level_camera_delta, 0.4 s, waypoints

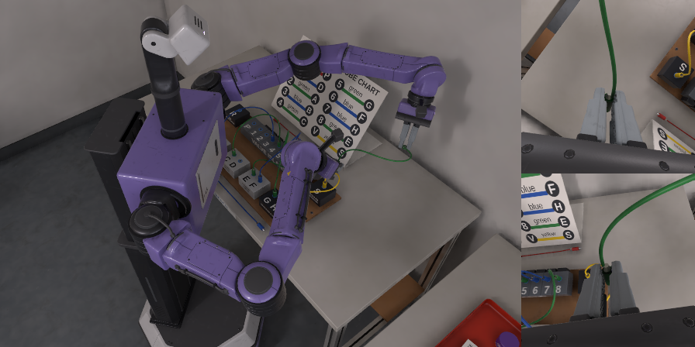R 192 958 853, 53 69 49, 68 0 -73, 11. L 400 957 931, -15 93 -33, -90 1 43, 11. Base. Camera 2045, -1 76 65, 100 2 0

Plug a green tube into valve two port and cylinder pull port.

R498499502500500500489 L499499502500499500489 B438493631
